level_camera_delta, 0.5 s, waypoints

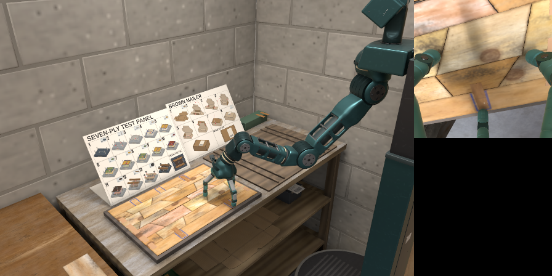R 41 827 1188, -1 100 3, 100 1 -2, 127, tips 0 -72 152, 63 36 152, -62 36 152. Base. Camera 867, -1 44 90, 100 3 0

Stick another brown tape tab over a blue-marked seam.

R499500501t500500500i500500500m500500500 B500500500
